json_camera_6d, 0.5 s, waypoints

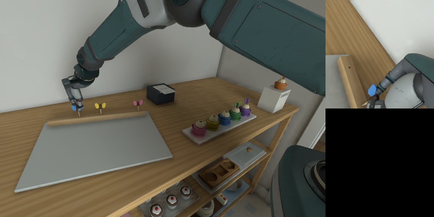R -336 -5 640, -8 88 47, -81 -33 49, 1, tips 15 33 124, 16 56 125, 6 44 72. Base. Camera 1213, 7 -88 -47
{"arm": {"position": [-0.336, -0.005, 0.640], "rotation": [-0.583, 0.340, -0.738, -0.809, -0.327, 0.488], "gripper": 0.001, "thumb": [0.015, 0.033, 0.124], "index": [0.016, 0.056, 0.125], "middle": [0.006, 0.044, 0.072]}, "base": [0.000, 0.000, 0.000]}

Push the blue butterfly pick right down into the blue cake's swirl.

{"arm": {"position": [-0.328, -0.049, 0.617], "rotation": [-0.583, 0.340, -0.738, -0.809, -0.327, 0.488], "gripper": 0.000, "thumb": [0.016, 0.044, 0.121], "index": [0.017, 0.046, 0.123], "middle": [0.006, 0.044, 0.067]}, "base": [0.000, 0.000, 0.000]}
